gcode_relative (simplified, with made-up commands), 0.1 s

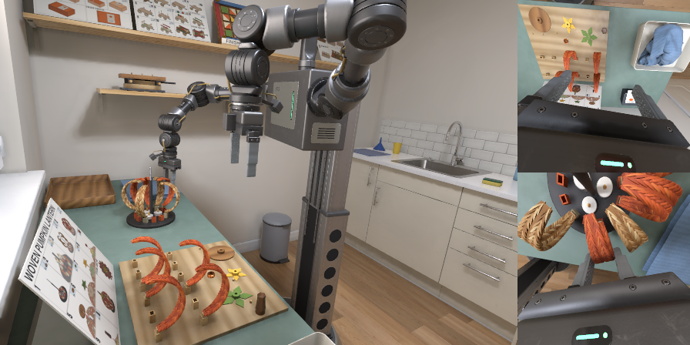R 526 -378 159, 2 -1 -100, 59 -81 2, 36. L 431 430 443, 0 0 -100, 0 100 0, 110. Base. Camera 639 1048 598, -36 -90 -25, -93 36 7

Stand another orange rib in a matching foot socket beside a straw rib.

T1 G91 G1 X0.0 Y0.0 Z0.0 A0.0 B0.0 C0.0 S26.1
